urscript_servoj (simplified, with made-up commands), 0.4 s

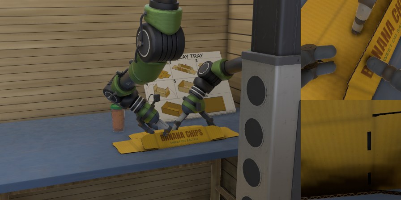R joints -18 6 62 42 -61 90, 446 -37 788, 1 -2 -100, -1 -100 2, 126, tips 0 -88 137, 12 83 141, -12 83 140. L joints 6 4 61 41 -99 -3, 432 104 815, 27 -56 -78, -91 -41 -2, 38, tips 0 29 129, 12 -26 131, -12 -26 131. Torso joints 798. Base. Camera -760 615 1263, 90 -36 -24, -37 -93 -1
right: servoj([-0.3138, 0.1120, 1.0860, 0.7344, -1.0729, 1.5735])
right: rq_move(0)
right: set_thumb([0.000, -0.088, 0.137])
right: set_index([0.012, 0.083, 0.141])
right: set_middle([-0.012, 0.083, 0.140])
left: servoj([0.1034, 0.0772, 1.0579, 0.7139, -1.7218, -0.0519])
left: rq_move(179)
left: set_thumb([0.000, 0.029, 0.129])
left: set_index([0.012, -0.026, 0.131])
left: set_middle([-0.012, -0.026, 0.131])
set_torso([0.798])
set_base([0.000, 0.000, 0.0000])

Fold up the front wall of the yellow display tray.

right: servoj([-0.3542, 0.0745, 1.0955, 0.6889, -0.9700, 1.5667])
right: set_thumb([0.000, -0.071, 0.144])
right: set_index([0.012, 0.072, 0.145])
right: set_middle([-0.012, 0.072, 0.145])
left: servoj([0.1319, -0.0734, 1.3893, 0.8198, -1.8300, 0.2425])
left: rq_move(190)
left: set_thumb([0.000, 0.023, 0.129])
set_torso([0.796])
set_base([0.000, 0.000, -0.0001])
